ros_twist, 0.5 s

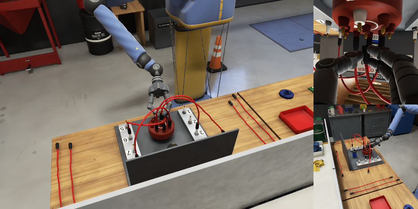R 795 -595 170, 90 -20 -40, 22 98 1, 6, tips 0 -15 176, 15 12 177, -15 14 178. Base. Camera 1611 -833 1003, -72 19 -67, 29 95 -4

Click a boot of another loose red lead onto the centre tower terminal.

twist: {linear: {x: -0.003, y: -0.004, z: -0.041}, angular: {x: 0.16, y: 0.14, z: -0.06}}
gripper: {position: 0.000}
thumb: {thumb_x: 0.000, thumb_y: 0.018, thumb_z: -0.014}
index: {index_x: 0.000, index_y: -0.014, index_z: -0.009}
middle: {middle_x: 0.000, middle_y: -0.015, middle_z: -0.009}
cmd_vel: {linear: {x: 0.000, y: 0.000}, angular: {z: 0.000}}
